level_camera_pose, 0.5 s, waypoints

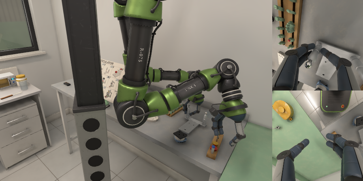R 325 417 519, 0 100 0, -32 0 95, 45, tips 0 -31 145, 12 30 147, -12 30 147. L 335 587 967, -21 97 15, 80 26 -55, 14, tips 0 16 145, 12 -14 147, -12 -15 147. Base. Camera 639, 0 41 91, 100 0 0
R581604380500600500468500595045t500500500i500500500m500500500 L584647492479597515580526445014t500500500i500500500m500500500 B500500500

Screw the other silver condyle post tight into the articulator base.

R581604380500600500469500595044 L583647491491597524533526409000t500493498i500506498m500508497
